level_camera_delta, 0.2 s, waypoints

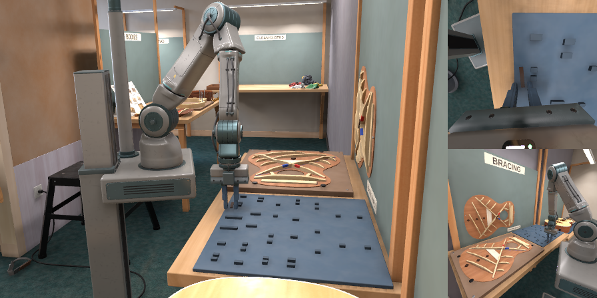R 8 461 1169, 0 100 0, 99 0 -12, 20. Base. Camera 482, -1 24 97, 100 3 0

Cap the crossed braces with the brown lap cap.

R500500500501499501484 B500500501
